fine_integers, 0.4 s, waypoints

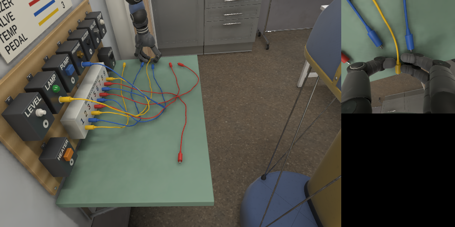R 752 -568 801, -4 -10 -99, 91 -41 0, 9, tips 0 -16 155, 15 15 157, -15 16 158. Base. Camera 534 523 1410, 10 -73 -67, -99 -4 -9
75236,-56804,80127,25843,16780,-1380,873,0,-1552,15547,1517,1525,15708,-1517,1618,15757,0,0,0

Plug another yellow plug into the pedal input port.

75196,-56843,80146,25837,16782,-1389,0,0,-595,15237,1517,838,15554,-1517,810,15547,5,5,-2
